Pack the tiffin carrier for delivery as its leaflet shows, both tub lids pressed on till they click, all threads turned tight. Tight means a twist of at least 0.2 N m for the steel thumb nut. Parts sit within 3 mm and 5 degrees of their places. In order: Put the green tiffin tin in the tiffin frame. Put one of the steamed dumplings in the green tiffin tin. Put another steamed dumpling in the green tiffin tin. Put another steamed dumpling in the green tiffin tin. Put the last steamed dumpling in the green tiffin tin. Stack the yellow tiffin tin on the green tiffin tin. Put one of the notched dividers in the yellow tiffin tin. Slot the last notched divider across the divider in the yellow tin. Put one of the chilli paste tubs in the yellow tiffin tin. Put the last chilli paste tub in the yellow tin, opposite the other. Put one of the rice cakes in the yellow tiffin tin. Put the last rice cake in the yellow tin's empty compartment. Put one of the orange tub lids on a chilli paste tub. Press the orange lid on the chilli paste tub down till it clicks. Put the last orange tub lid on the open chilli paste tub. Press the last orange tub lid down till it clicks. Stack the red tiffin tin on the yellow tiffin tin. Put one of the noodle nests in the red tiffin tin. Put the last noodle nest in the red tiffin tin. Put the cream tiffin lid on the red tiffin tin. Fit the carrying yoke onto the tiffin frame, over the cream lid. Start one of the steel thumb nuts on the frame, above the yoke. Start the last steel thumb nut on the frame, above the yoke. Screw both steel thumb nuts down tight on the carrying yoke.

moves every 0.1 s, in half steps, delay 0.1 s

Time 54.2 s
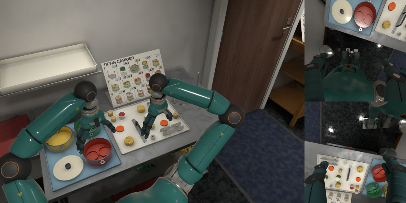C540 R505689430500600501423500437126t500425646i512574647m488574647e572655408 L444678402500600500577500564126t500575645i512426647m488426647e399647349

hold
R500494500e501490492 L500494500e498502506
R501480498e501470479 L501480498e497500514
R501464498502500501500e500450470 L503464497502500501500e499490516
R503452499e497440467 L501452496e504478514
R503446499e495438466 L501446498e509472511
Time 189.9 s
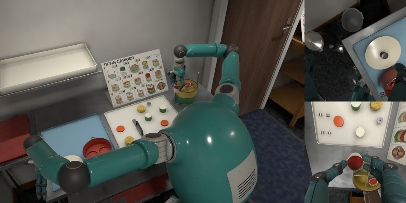C540 R540715540499600500445500584036t500472645i512525646m488526647e611667548 L384737396500600500509500600126t500596631i512405633m488405633e440659348

R570522568500448500500
R539546566500456500500
R514562558501464498500
R501560534500478500500
R498546512
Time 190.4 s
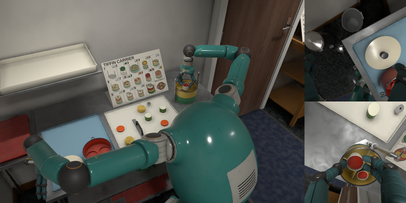C540 R553726557500600499417501555036t500472645i512525646m488526647e626668543 L384737396500600500509500600126t500596631i512405633m488405633e440659348

R497526501502498501500
hold
hold
hold
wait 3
R500512500
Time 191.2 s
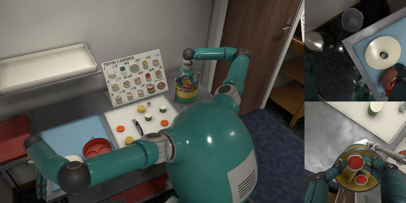C540 R552730557500600500415500553036t500472645i512525646m488526647e626670543 L384737396500600500509500600126t500596631i512405633m488405633e440659348

R500524500
R500526500
R500522500
R501512498
R501504498t500504500i500497500m500496499e501494498
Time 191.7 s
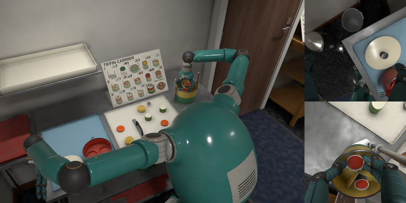C540 R552736557500600500416500553036t500472645i512525646m488526647e626672544 L384737396500600500509500600126t500596631i512405633m488405633e440659348

Rt500501500i500499500m500499500
Rt500499500i500501500m500501500
Rt500498500i500502500m500502500
Ri500503500m500502500
Ri500503500m500503500
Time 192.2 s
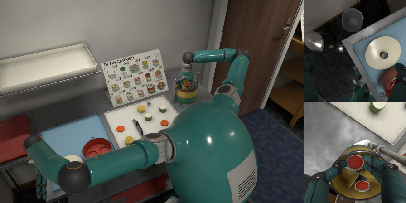C540 R552736557500600500415500553038t500470646i512526647m488527647e626671543 L384736396500600500509500600126t500596631i512405633m488405633e440659348

hold
hold
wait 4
R499470502
R500436500
R500412494500502500500
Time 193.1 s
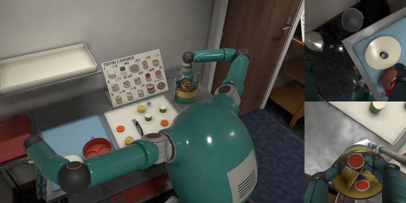C540 R552734557500600500416500553042t500470646i512529647m488529647e626670543 L384737396500600500509500600126t500596631i512405633m488405633e440659348

R503404484500504500500t500499500i500502500m500501500
R506426470500508500500
R505462453498512499500t500497500i500503500m500503500
R497506435498518499500
R480542428497524501500t500497500i500503500m500503500
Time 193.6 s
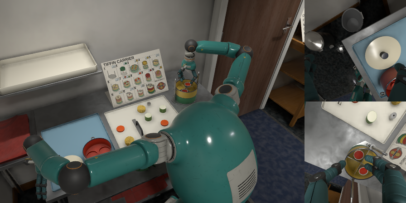C540 R553714550499600500419499558045t500468646i512531647m488531647e627665541 L384737396500600500509500600126t500596631i512405633m488405633e440659348

R449558438497526503500t500497500i500503500m500503500e458516524
R421558458497528503500t500497500i500504500m500503500
R400556476495530502500t500497500m500503500
R394556489494530504500t500497500i500503500m500503500
R401560491496530505500t500497500i500503500m500504500
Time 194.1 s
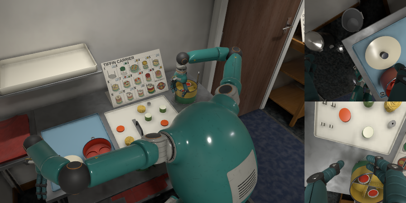C540 R536728537497600498436500577053t500464646i512535647m488535647e612671549 L384737396500600500509500600126t500596631i512405633m488405633e440659348

R415562490496530505500t500497500i500503500
R438552489496526505500
R461538491499518504500
R480520495499510502500
R494506498
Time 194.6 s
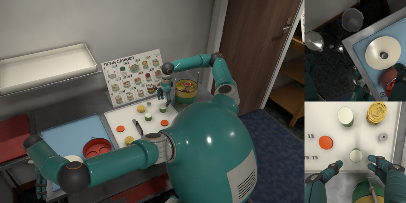C540 R516742534493600496457501590060t500461646i512538647m488538647e593682553 L384737396500600500509500600126t500596631i512405633m488405633e440659348

Re500492500
hold
hold
hold
hold
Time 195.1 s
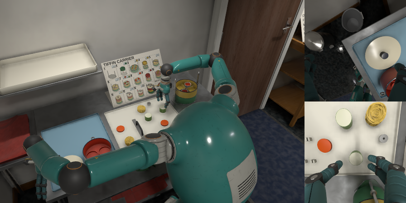C540 R515743534492600496458501591060t500461646i512538647m488538647e592682553 L384737396500600500509500600126t500596631i512405633m488405633e440660348

R502510501502500501500t500501500i500499500m500499500
R502522501t500504500i500497500m500497500
R502528501
R502530501
R499528502t500504499i500496500m500496499
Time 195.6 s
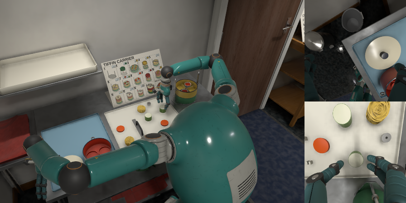C540 R515748534492600497458500591055t500464646i512536647m488536647e592683553 L384737396500600500509500600126t500596631i512405633m488405633e440660348

R500524500t500502500i500499500m500498500
R500514500t500504499i500497499m500496499
Rt500500501i500499500m500499500
Rt500499500
Rt500504500i500497500m500496500
Rt500511500i500489500m500489500
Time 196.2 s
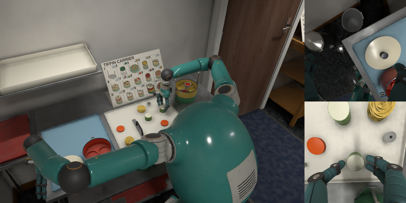C540 R515752535492600497458500591049t500466646i512533646m488533646e592686553 L384737396500600500509500600126t500596631i512405633m488405633e440660348

Rt500503500i500498500m500498500
Rt500502500i500498500m500498500
Rt500503499i500499500m500498500
Rt500506499i500496500m500496500
Rm500496499
Ri500497499
Rm500496499
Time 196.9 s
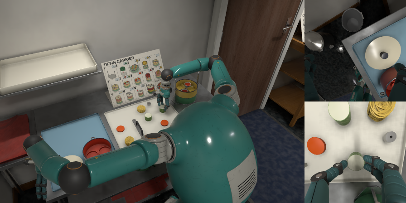C540 R515752534492600497458500591037t500473646i512527647m488528647e592686553 L384737396500600500509500600126t500596631i512405633m488405633e440660348

hold
hold
R502482501
R502462507500504500500
R507452522500514500500
